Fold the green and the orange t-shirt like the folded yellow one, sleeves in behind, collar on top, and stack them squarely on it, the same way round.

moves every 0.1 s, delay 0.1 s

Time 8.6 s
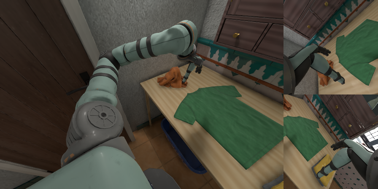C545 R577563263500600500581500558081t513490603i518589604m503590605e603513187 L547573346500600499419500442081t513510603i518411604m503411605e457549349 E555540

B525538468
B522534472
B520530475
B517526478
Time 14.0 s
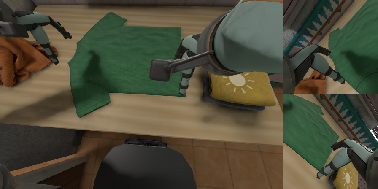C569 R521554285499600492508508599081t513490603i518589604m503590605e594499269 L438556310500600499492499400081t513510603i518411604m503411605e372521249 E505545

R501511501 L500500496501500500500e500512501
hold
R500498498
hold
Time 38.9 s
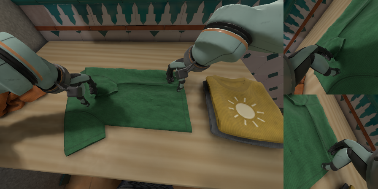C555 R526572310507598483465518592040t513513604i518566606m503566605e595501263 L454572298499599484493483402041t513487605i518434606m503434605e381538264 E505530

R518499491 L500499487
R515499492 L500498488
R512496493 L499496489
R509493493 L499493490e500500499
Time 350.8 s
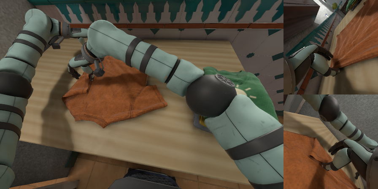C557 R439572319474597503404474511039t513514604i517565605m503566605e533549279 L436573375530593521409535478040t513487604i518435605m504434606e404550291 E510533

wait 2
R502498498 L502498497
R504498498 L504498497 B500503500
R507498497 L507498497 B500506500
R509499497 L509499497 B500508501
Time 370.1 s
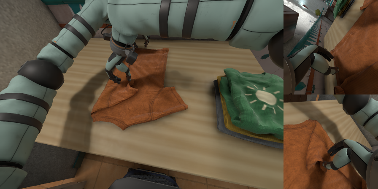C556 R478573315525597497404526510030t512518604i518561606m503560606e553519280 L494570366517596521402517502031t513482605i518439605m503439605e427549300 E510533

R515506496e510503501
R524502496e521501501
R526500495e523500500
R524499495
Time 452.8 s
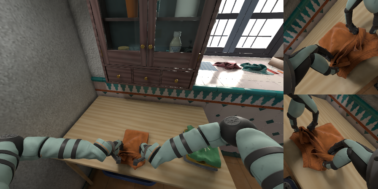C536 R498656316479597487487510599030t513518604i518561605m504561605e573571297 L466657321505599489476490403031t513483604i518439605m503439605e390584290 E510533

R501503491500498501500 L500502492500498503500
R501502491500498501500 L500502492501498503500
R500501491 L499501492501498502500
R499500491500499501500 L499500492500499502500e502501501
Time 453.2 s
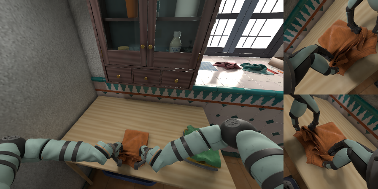C536 R498658313478597487485510598030t513518604i518561605m504561605e574573296 L466658318502599489479490403031t513483604i518439605m503439605e391586289 E510533

R499500492 L499500492500499501500
R500500492 L499500491
R500500490 L499500490
R499499490 L499499490
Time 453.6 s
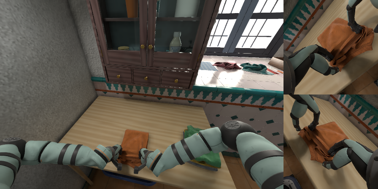C536 R498659310478597487484510598030t513518604i518561605m504561605e574575295 L465659315501599490481490402031t513483604i518439605m503439605e390587289 E510533

R499499491 L499499489
R499499491 L499499489
hold
R500499497
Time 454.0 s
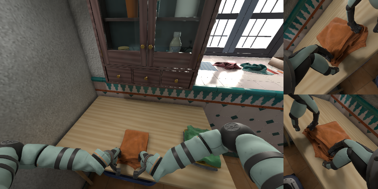C536 R497659306478597487484510598030t513518604i518561605m504561605e574576295 L464659311501599490481490402031t513483604i518439605m503439605e389588287 E510533

L501499499
hold
R501498499
hold
R501496497 L500495497
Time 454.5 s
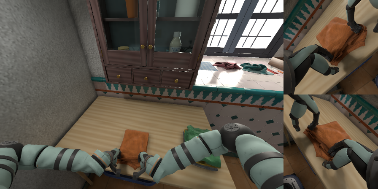C536 R497659305478597487484510598030t513518604i518561605m504561605e574576295 L464659310501599490481490402031t513483604i518439605m503439605e389588286 E510533

R500490494e498492503 L500490494
R500485495 L500485495
R500482500 L500481500500501499500
R502480505 L501479506500502499500
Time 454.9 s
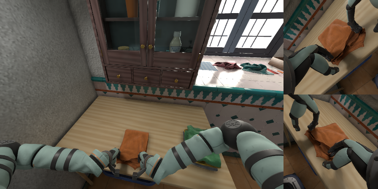C536 R497654304478597487484510598030t513518604i518561605m504561605e574574296 L464655309501599490481490402031t513483604i518439605m503439605e388587286 E510533

R503479510 L502478510499502498500
R503480514 L503480513499502498500e498480509
R503482515499502499500 L503482516499503497500
R503484516499503499500 L503484517498503497500
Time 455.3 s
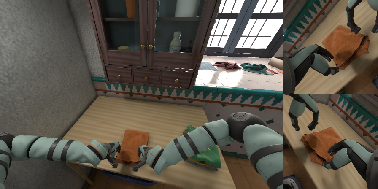C536 R498646310478597487485510598030t513518604i518561605m504561605e576566297 L465646314503599489477490403031t513483604i518439605m503439605e387579289 E510533

R503485518499503499500 L503486518498503497500
R504487519499503499500e499484502 L503487519498503498500
R505490519499503500500e497485502 L504489520498502498500
R505492519499503500500e499490501 L504491519499502497500
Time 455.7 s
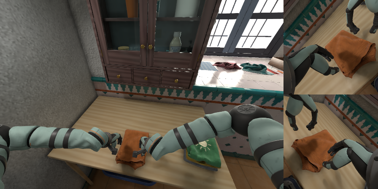C536 R499641318479597486489512599030t513518604i518561605m504561605e576559298 L466641323507599485472487405031t513483604i518439605m503439605e387572292 E510533

R504493517499502499500 L504494518499502497500
R503495512500502499500 L503495513499502499500
hold
L501498500
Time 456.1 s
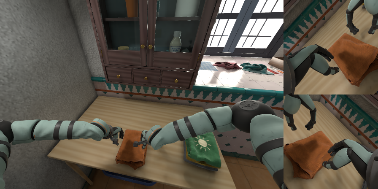C537 R500639324479597485493514599030t513518604i518561605m504561605e575556298 L467639329509598483469486406031t513483604i518439605m503439605e388570294 E510533

hold
hold
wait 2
L501499498
hold
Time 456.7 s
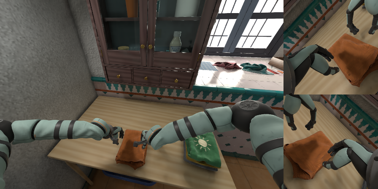C537 R500639324479597485493513599030t513518604i518561605m504561605e575556298 L467639330509598483469486406031t513483604i518439605m503439605e388570294 E510533

L501499498
hold
hold
R502499506498500501500t500497500i500503500m500503500 L503498506498499499500t500503500i500497500m500497500
R503499513497501501500t500493500i500507500m500508500 L505498513496499499500t500507500i500493500m500493500
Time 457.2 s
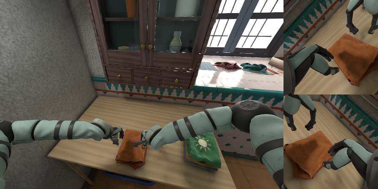C536 R500639325479597485493514599030t513518604i518561605m504561605e575556298 L467639330509598482469486406031t513483604i518439605m503439605e388570294 E510533

R503499517496502501500t500493500 L506499516496499500500
R503499518495502501500m500505500 L506500517496499500500
R504500519495502501500 L506500518495499499500
R504500519495502501500 L506499519494499499500
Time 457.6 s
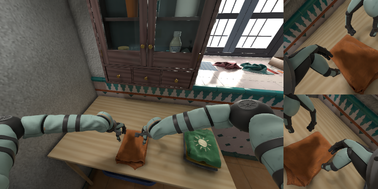C537 R501639332477595479495521598044t513511604i518567605m504568605e574555298 L470640337510596476471479407044t512489604i518433605m503432605e392570298 E510533

R504500519495503501500 L506500519494499499500
R503501519495503501500 L506501519494499499500
R503502519494502501500 L506502519494499499500
R503502519494502502500 L506503518494499499500
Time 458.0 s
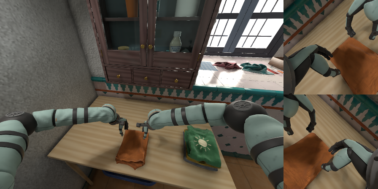C537 R502640341475593471498529596044t513511604i518568605m504568605e572556299 L472640346512593466471471409044t512489604i518432605m503432605e398570302 E510533

R502503518495503501500 L506503517494498499500
R502505517495503501500 L506504516495499499500
R502508516 L505508516497499500500
R502511516 L505511516
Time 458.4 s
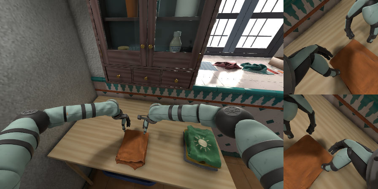C537 R503643349472589464501537593044t513511604i518568605m504568605e567562299 L474643353514590458472463411045t512489604i518432605m503432605e405572307 E510533

R502515513 L505515513
R501517509 L504517509
R500517505 L502517505501500500500
R500516501 L501516501
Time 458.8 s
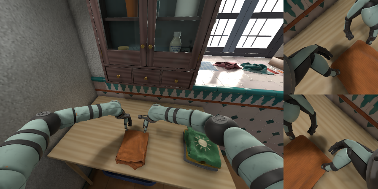C537 R503650355472589464501538593044t513511604i518568605m504568605e561571297 L476650359514589458473462411045t512489604i518432605m503432605e411577309 E510533

R501515498 L501515498
R501515497 L501514497
R501514497 L500514497
R501511497 L500512497
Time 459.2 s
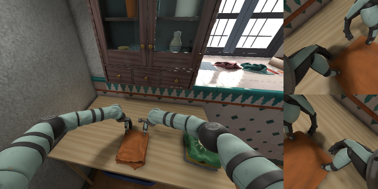C537 R503658355472589464501537593044t513511604i518568605m504568605e558577296 L476658359514590458473463411045t512489604i518432605m503432605e414582308 E510533

R501506497 L500506498
hold
R501498498
hold
hold
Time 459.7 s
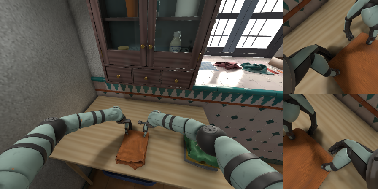C537 R503660354472589465501537593044t513511604i518568605m504568605e556580295 L476661359514590458473463411045t512489604i518432605m503432605e415584308 E510533

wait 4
R501500497502500500500t500506500i500495500m500495500 L500499497502500499500t500494500i500505500m500505500
R501501495504500500500e504495502 L500500496504500499500
R500500493505500500500i500495500m500495500 L499500495504500499500t500494500i500505500m500505500
R500500493505500500500t500504500i500495500m500495500 L499499495504500499500t500495500i500505500m500505500
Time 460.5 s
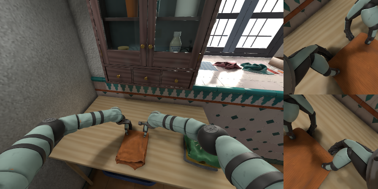C537 R503661354472590467501534594038t513514604i518564605m504565605e558579295 L476661358515591461473466410038t512486604i518436605m503435605e413584307 E510533

R501500493503500500500t500504500i500495500m500495500 L500500495504500499500i500505500m500505500e496499498
R501500493502500500500t500504500m500495500 L500500496503500499500t500496500i500505500m500505500
R501499495t500504500i500496500m500495500 L500500496t500496500i500505500m500505500
R501499496t500504500i500496500m500495500 L500500496t500496500i500505500m500505500
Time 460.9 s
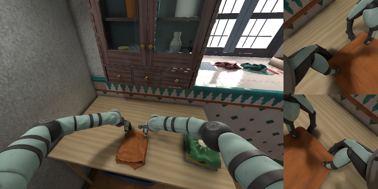C537 R503662352472592472501529596028t513519604i518559605m504559605e560576296 L476662357517592466472471408028t513482605i518441605m503441605e411584306 E510533

R500499496499500500500t500504500i500496500m500495500 L500499496499500500500t500495500i500505500m500505500
R500499496498500500500t500504500i500495500m500495500 L500499497498500501500t500495500i500505500m500505500
R501499497497500500500t500505500i500495500m500495500 L500499497497500501500t500495500i500506500m500506500
R501500497496500500500i500495500m500494500 L500500497496500501500t500494500i500506500m500506500
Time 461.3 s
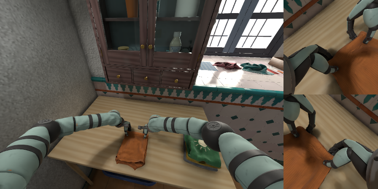C537 R503662351473592472501530595020t513522605i518555605m504554605e560576296 L475662356517592465472470409021t513479605i518445606m503445606e410584306 E510533

R501500496496500500500t499505500i500495500m500494500 L500500497496500501500t500493500i500506500m500506500
R501500496496500500500t499506500i500495500m500494500 L500500497496500502500t500493499i500507499m500507499
R501499497497500500500t499507499i500494500m500493499 Lt500491499i500508499m500507499
Rt499508499i500494500m500493499 Lt500496499i500508499m500507499
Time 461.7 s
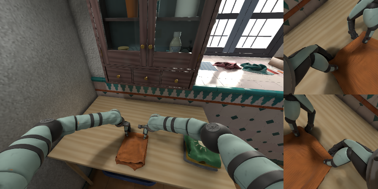C537 R503663350473590466501535594012t513525605i518550606m504549606e559578296 L475662355515590460472465411013t513476606i518451606m503450606e412584306 E510533

R500499498t499505499i500493499m500493499 Li500507499m500507499
Rt499503499i499492499m500492499 Li500508498m501507499
Ri499492498m500497498 Lt500494499i499505499
Lt501481495i498510496m501505497
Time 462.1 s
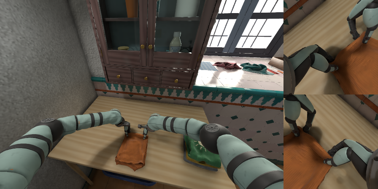C537 R503663350473589464501537593007t513525606i518545606m503545607e559578296 L475663355514590458473463411008t513477606i519457606m503456606e412584307 E510533

Rt500512497m500495497 Lt502468488i497517492m501509494
Rt502524492i499488495m501490496 Lt504460481i497522488m501512492
Rt503535485i498482490m501486494
Rt504537482i497479488m501485492 L501499498500500500500
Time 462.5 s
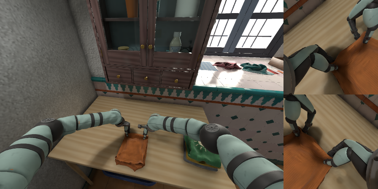C537 R503663350473589465501537593005t513525606i519542606m503543606e559578296 L475663355514590458473463411004t513475606i518459605m505458605e412584307 E510533

Rt504538482i495480489m501485492
L500499499
R501498499 L500498499
R501493498502500500500i497478488 L500493498501500500500
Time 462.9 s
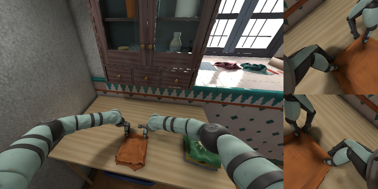C536 R503663350473589465502537593003t513526606i518542605m503543607e559578296 L475663355514590458473463411003t513475606i518458605m502458605e412584307 E510533

R501488497503500500500t504537481m502485491 L500488497503500500500
R500485496504500500500 L500485497504500499500
R500483496504499499500 L500483497504500499500
R500482495504499499500 L500482496505500500500
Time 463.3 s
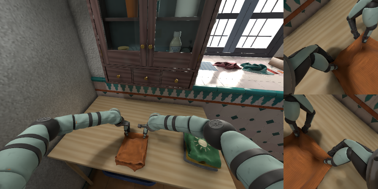C537 R503659349473591468502534594003t513527606i518542605m503543607e562574297 L475659354515591461473466410003t513474605i518458605m502459605e409582306 E510533

R501481495504500499500 L500481496505501500500
R501480496505500499500e504480504 L500480496505501499500
R500479495505500499500e504479503 L500479496505500499500
R500479495505500499500e505480502 L500479495505500499500i497523487
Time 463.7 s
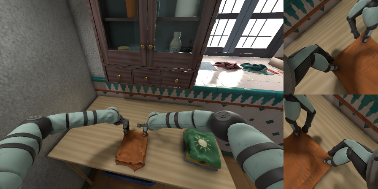C537 R503652348474593474502527596003t513527605i518542605m504543607e564565299 L474651353515594468472473408003t513474605i518458605m502458605e404578305 E510533

R500478494505499499500e505481501 L500478494505501499500
R501478494505499499500 L500478494505501499500
R500477494505500499500 L500477494505501500500
R500477494506500498500 L500478494506501500500
